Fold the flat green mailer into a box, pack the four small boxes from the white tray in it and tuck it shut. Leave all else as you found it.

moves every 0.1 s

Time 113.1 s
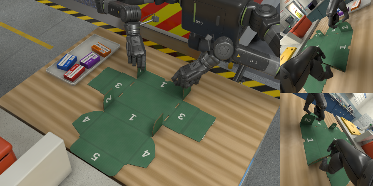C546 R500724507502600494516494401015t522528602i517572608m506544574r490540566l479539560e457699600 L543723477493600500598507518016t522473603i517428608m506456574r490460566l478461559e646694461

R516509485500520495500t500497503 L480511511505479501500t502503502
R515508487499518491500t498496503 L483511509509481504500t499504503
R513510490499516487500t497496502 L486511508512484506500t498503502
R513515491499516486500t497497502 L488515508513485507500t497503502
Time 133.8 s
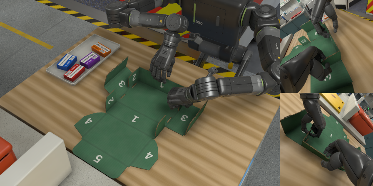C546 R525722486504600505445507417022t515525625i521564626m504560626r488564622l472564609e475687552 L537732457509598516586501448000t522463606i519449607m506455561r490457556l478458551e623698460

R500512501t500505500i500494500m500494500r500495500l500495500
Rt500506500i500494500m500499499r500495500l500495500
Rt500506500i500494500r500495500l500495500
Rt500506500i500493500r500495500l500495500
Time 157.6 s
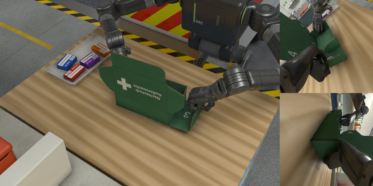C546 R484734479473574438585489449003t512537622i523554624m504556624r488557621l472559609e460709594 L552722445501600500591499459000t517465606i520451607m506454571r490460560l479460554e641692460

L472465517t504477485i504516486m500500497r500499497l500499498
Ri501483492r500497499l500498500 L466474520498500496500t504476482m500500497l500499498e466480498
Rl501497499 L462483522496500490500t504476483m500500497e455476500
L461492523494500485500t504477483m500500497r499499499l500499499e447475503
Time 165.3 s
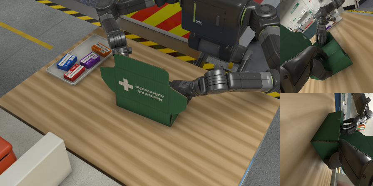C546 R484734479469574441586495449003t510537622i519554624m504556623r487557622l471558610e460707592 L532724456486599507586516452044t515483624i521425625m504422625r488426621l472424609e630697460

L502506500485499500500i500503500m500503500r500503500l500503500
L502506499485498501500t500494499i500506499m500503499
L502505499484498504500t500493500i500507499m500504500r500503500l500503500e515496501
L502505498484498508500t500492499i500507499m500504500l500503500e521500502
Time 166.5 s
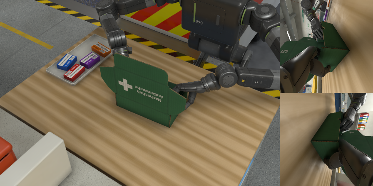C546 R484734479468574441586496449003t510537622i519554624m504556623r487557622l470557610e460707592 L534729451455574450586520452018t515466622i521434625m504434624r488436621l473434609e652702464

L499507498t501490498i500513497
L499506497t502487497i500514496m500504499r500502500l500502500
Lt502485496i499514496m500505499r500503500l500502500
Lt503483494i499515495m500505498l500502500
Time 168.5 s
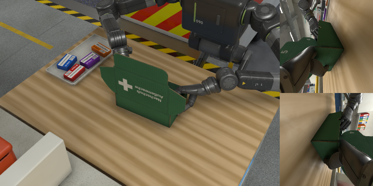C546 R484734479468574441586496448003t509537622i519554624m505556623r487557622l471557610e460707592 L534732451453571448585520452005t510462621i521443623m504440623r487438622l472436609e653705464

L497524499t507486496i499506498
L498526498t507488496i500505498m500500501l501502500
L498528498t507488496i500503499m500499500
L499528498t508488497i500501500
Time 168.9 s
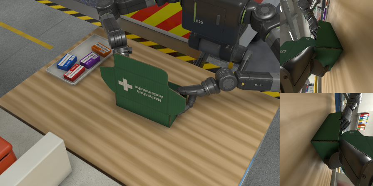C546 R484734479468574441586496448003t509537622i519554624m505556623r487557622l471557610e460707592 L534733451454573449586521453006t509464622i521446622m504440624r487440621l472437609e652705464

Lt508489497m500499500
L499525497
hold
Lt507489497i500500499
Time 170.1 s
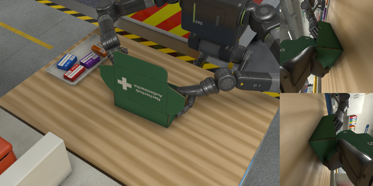C546 R483732478480573434585480452012t510532622i519558624m505560623r487561622l471562610e460710595 L533732450455573449586520452017t509470622i521441623m504435624r487436621l472432610e652705464

R502497502t504483501i501517501m499516501r501512500l501518498 Lt504516502i500478502m500484502r500485501l500486500
R501493502t504481501i501520501m499517501r501515500l502517499 L502494500t505520502i500477502m500481502r501486501l500482500
R499487501t503482501i501520501m499518501r500517500l499519499 L502486499t503520501i500480501m500481501r500481500l501485499
R499481501504499498500t502483501i501519500m500520501r500515500l500515499 L502479499503500497500t502518500i500484500m500483500r500483500l501487498
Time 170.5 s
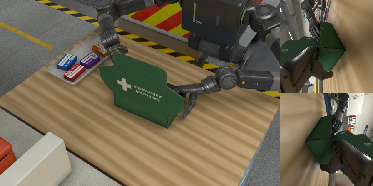C546 R483729478481573434586479452056t514510624i520582626m504581625r488581622l472585609e460709595 L533729450454573449585520452064t514492625i521414626m504412626r488415622l473412609e653704464

R500479502511498497500t501485501i501517500m500518500r500517500l500513498 L501478501508501493500i500489500m500490500r500486500e491480494
R501478502516497496500m500511500r500513499 L501478501512502489500l500494498
R501478501518497496500l500505498 L500479502513503488500l499496499
R502479501518498495500 L500479502514503487500
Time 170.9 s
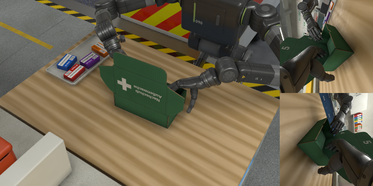C546 R483721479487585449586484452083t515498625i521596625m504595625r487596621l472595607e460702588 L534721451464585462587515452081t514501624i521405625m504405626r488405622l473405607e648696462

R502479501518498496500 L500479502514502487500
R502479502517498496500 L500478502513502487500
R501479502517497496500 L501479503513502488500
R493480511514499497500 L509482504511497491500
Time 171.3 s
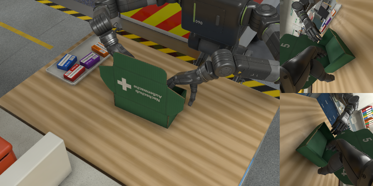C546 R484713480494595470587490452083t515498625i521596625m504596625r487596621l472597606e461694578 L535714452479595479587509452081t514501624i521405625m504405626r488405622l472405607e639690460

R481482525510500499500e497484504 L522488504508488495500
R470485538507502501500e491487523 L532492505505482498500
R465488544507502501500e491490528 L535493506504480500500
R463491546508503501500e492492528 L535494506504480500500m500500499
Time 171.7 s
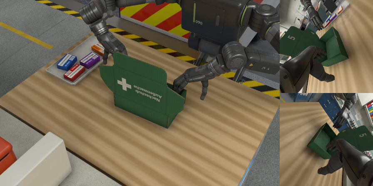C546 R473708495493598480586496449083t515498625i521596625m504596625r487596621l472597606e459689583 L546711454485597482596510474081t514501624i521405625m504405626r488405622l472405607e648687461

R461492545509503501500e494492526 L534494505504479499500
R462493545510504502500e495491524 L534494505505479499500
R463494545511504502500e497492522 L534493505505479499500
R465498546511505500500e497494521 L534493505505480499500
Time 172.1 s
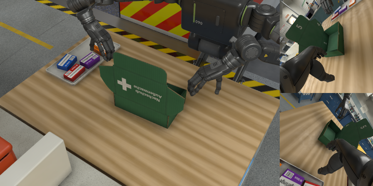C546 R458706512490599493583504445083t515498625i521596625m504596625r487596621l472597606e457686594 L560709456491598485600509502081t514501624i521405625m504405625r488405622l472405607e661685465

R467503547511506497500e498498522 L534493505504480499500
R466509548507506494500e498503527 L534493504504480499500
R466510548501505492500e499507533 L534493504504480499500
R474509536498503494500e499506525 L534493505504480499500
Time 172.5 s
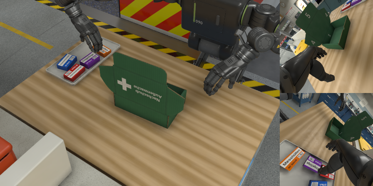C546 R445709531499600500579501439083t515498625i521596625m504596625r487596621l472597606e456686605 L573706457496599488595508529081t514501624i521405625m504405625r488405622l472405607e672683471

R487504518 L534493505504480499500
L535493504505480499500
L535494503505480499500
L535494504504480500500
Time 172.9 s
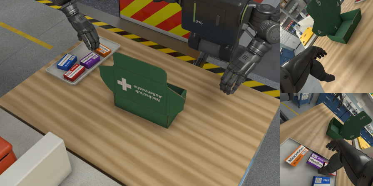C546 R443710533500600500579500439083t515498625i521596625m504596625r487596621l472597606e456687608 L586704459499600494584505553081t514501624i521405625m504405625r488405622l472405607e681682477

L535493505504480499500
L535493505504479499500
L534493505505480499500
L525495504503485499500
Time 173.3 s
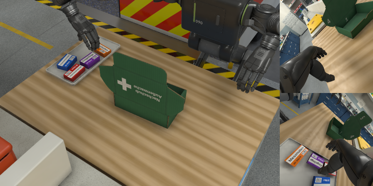C546 R443710533500600500579500439083t515498625i521596625m504596625r487596621l472597606e456687608 L599702461500600499567501574081t514501624i521405625m504405625r488405622l472405607e688682483

L513497502
hold
R500499501
hold
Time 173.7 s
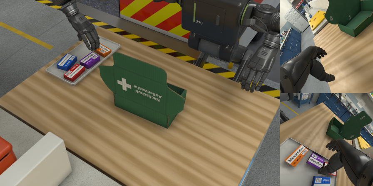C546 R443710533500600500579500439083t515498625i521596625m504596625r487596621l472597606e456687608 L601701461501600499564500577081t514501624i521405625m504405625r488405622l472405607e689682485

L501499501
hold
R501498501
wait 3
R500521502500501499500t500503500i500496500m500496500r500495500l500497501
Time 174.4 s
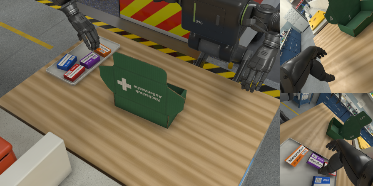C546 R443710533500600500579500439083t515498625i521596625m504595625r487596621l472597606e456687608 L601701461501600499564500576081t514501624i521405625m504405625r488405622l472405607e689682485

R500542503t500504500i500495500m500495500r500494500l500496502
R500555503t500504500i500495500r500494500l500497501
R500547501t500504500i500495500m500495500r500494500l500497501
R500533501t500504500i500495500m500495500r500494500l500492502
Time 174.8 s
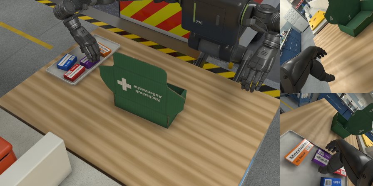C546 R443729534501600500579499438071t515503625i521589625m504589625r488588621l472592608e457693611 L601701461501600499564500576081t514501624i521405625m504405625r488405622l472405607e689682485

R501519501t500504500i500495500m500495500r500494500l500491501
R501507500500501501500t500504500i500495500m500495500r500495500l500492501
Rt500504500i500495500m500495500r500495500l500495500
Rt500504500i500495500m500495500r500495500l500495500
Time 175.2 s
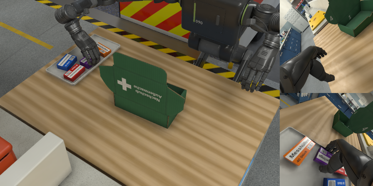C546 R443732534500600500578500438060t515508625i521583625m504583625r488582621l472582609e457695612 L601701461501600499564500576081t514501624i521405625m504405625r488405622l472405607e689682485

Rt500504500i500495500m500495500r500495500l500495500
Rt500504500i500495500m500495500r500495500l500495500
Rt500504500i500495500m500495500r500495500l500495500
R501499501t500504500i500495500m500495500r500495500l500495500
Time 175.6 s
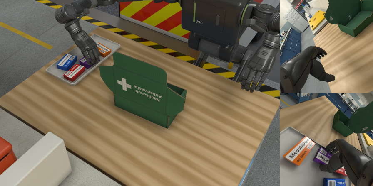C546 R443732534500600500578500438051t515511625i521577625m504577626r488576621l473576609e457695612 L601701461501600499564500576081t514501624i521405625m504405625r488405622l472405607e689682485

Rt500500499i500495500m500495500r500495500l500495500
Ri501500500m500495500r500501500l500495500
Rt500505500i500499500m500500499r500501500l500499500
Rt500512499i500498499m500500499r500499500
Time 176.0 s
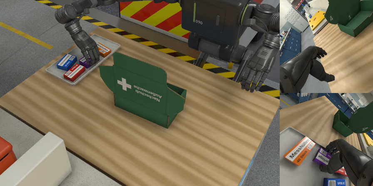C546 R443732534500600500578500438049t515511624i521575625m504575625r487575621l473571609e457695612 L601701461501600499564500576081t514501624i521405625m504405625r488405622l472405607e689682485

Rt500517499i500494499m500499499r500499500
Rt500514499i500493499m500496499
Rt500514499i500491499m500494499r500498500l500499500
hold
R503488499500501500500e499493500
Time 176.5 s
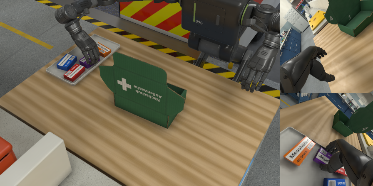C546 R443732534500600500578500438047t515513624i521575625m504575625r487575622l473571609e457695612 L601701461501600499564500576081t514501624i521405625m504405625r488405622l472405607e689682485

R507470497500503500500
R516458492499508499500
R530461485499514499500
R540469479500519499500
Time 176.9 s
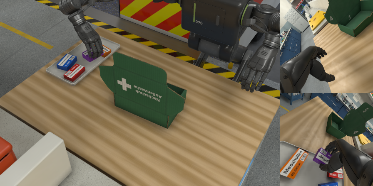C546 R451719529501600500570499428047t515513625i521575625m504575625r487575622l473571609e457691613 L601701461501600499564500576081t514501624i521405625m504405625r488405622l472405607e689682484

R546471475500521499500
R547471473499521498500e499490496
R547472472499521498500e499488491
R547473471499521498500
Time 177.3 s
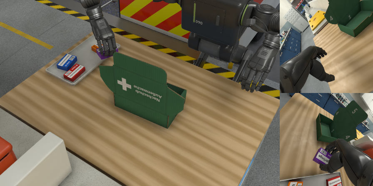C546 R468709519502600499547498412047t515513625i521575625m504575625r487575622l473571609e457688612 L601701461501600499564500576081t514501624i521405625m504405625r488405622l472405607e689683484

R547474470499521499500
R548476468500521499500
R547478467500521499500
R546481465500522500500
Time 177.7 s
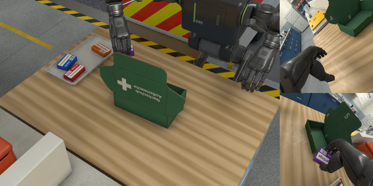C546 R486700506502600498521498402047t515513625i521575625m504575625r487575622l473571609e457683601 L601701461501600499564500576081t514501624i521405625m504405625r488405622l472405607e689682485

R544485464500522500500e507478454
R543489462500522500500
R542492460500521500500
R539497458500521500500
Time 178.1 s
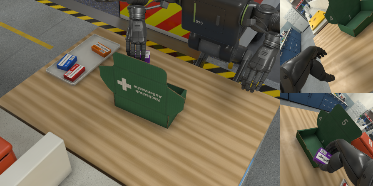C546 R502696491501600498493498400047t515513625i521575625m504575625r487575622l473571609e461675581 L601701461501600499564500576081t514501624i521405625m504405625r488405622l472405607e689682484

R537502456500521500500 L500499501
R534509455500522500500
R532514454500522501500e536490445
R527520453501521501500m500496499r500497499e539495448
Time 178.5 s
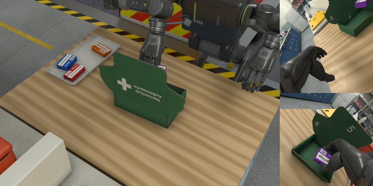C546 R515700473500600499465499406047t515513625i521575625m504575625r487575622l473571609e472670559 L601701461501600499564500576081t514501624i521405625m504405625r488405622l472405607e689682484

R524525453501520500500e542499451
R516524463500516500500e534505463
R508514481
hold
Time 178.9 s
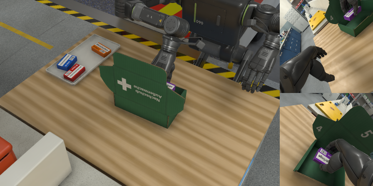C546 R521708460500600500449500414047t516513625i521575625m504575625r487574621l473571609e485671545 L601702460501600500564500576081t514501624i521405625m504405625r488405622l472405607e689682484

hold
hold
hold
hold
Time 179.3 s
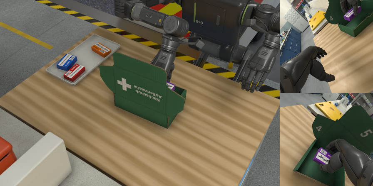C546 R521708460500600499449499414047t516513625i521575625m504575625r487574621l473571609e485671545 L601701461501600499565500576081t514501624i521405625m504405625r488405622l472405607e689682484

R499518500
R498537501
R497552501t499514498r500499500
R499550501
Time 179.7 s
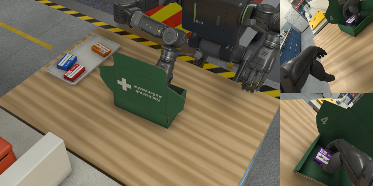C546 R520722460500600500449500414047t515513624i521575625m504575625r487574621l473571609e483677545 L601701461501600500564500576081t514501624i521405625m504405625r488405622l472405607e689682484

R500540501e499520499
R500527502500500500500e500512499
R500512502
hold
